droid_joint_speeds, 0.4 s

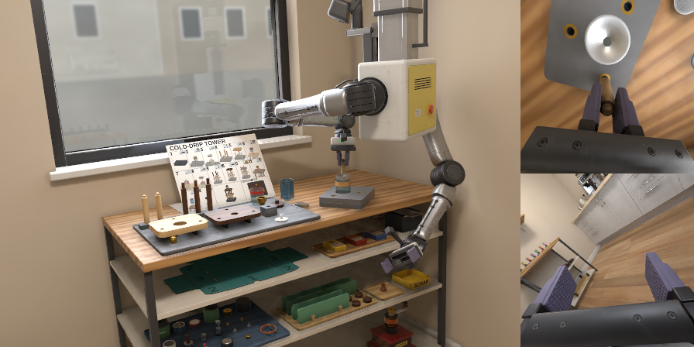R joints -29 -6 -57 58 -60 44 -129, -97 238 682, -7 100 5, 85 8 -52, 94. L joints 83 1 -105 119 88 -91 48, 260 -41 947, -9 25 -96, 95 32 0, 18. Torso joints 450. Base. Camera -733 1728 1344, 62 -76 -21, -78 -62 -6

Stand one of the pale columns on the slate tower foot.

[0.00, 0.00, 0.00, 0.00, 0.00, 0.00, 0.00, 0.00, -0.06, 0.00, -0.07, -0.03, -0.08, 0.04, -0.01, 1.00, 0.000, 0.000, 0.000, 0.000]
